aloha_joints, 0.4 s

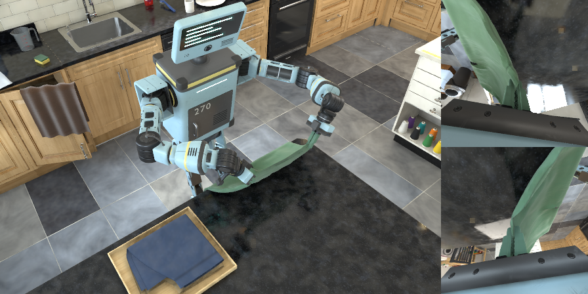R joints 105 36 -93 78 -61 67 -54, 553 -127 1114, 4 55 -83, -100 0 -5, 3. L joints 90 41 -68 75 -73 83 -59, 557 201 1116, 4 -56 -83, 100 -2 6, 3. Torso joints 511. Base. Camera 1294 -764 2229, -60 40 -69, 59 81 -4
[1.579, 0.716, -1.195, 1.313, -1.281, 1.449, -1.032, 0.03, 1.830, 0.632, -1.627, 1.366, -1.068, 1.176, -0.937, 0.03, 0.511, 0.000, 0.000, 0.000]

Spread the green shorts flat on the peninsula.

[1.541, 0.625, -1.214, 1.122, -1.311, 1.426, -1.157, 0.00, 1.749, 0.552, -1.623, 1.192, -1.074, 1.168, -1.050, 0.03, 0.511, 0.000, 0.000, 0.000]
